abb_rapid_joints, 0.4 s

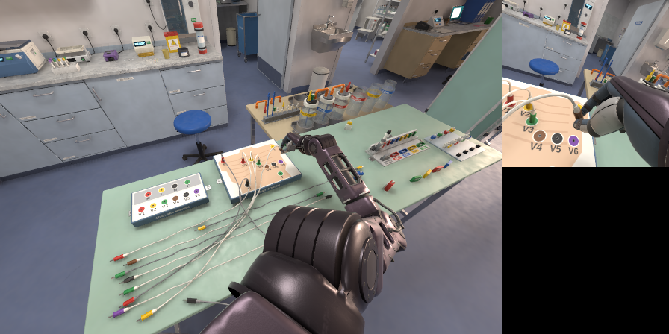R joints -34 37 59 101 54 -50 21, 289 -593 986, 44 5 -90, 59 -77 24, 1, tips 12 30 105, 13 50 105, 6 38 53, -8 36 47, -18 35 43. Torso joints 761. Base. Head -56 48. Camera 93 -70 1481, 37 -56 -74, -83 -55 0
MoveAbsJ [-34.5,36.6,58.8,101.0,54.3,-49.5,21.0], vmax, fine, tool0;
g_MoveTo 1.0;
Set_thumb [12.1,30.4,104.8];
Set_index [13.1,49.7,105.4];
Set_middle [5.8,38.3,52.5];
Set_ring [-8.4,35.9,46.8];
Set_little [-18.3,35.2,42.8];
Set_torso [760.8];
Set_base [0.0,0.0,0.0];
Set_head [-56.5,47.6];

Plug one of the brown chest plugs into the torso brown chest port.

MoveAbsJ [-27.3,37.6,53.9,93.6,65.6,-50.3,22.6], vmax, fine, tool0;
g_MoveTo 0.0;
Set_thumb [14.1,42.4,100.8];
Set_index [15.2,39.6,102.3];
Set_middle [5.8,38.4,52.5];
Set_ring [-8.9,35.4,47.4];
Set_little [-17.9,34.9,43.0];
Set_base [-0.1,0.1,0.0];
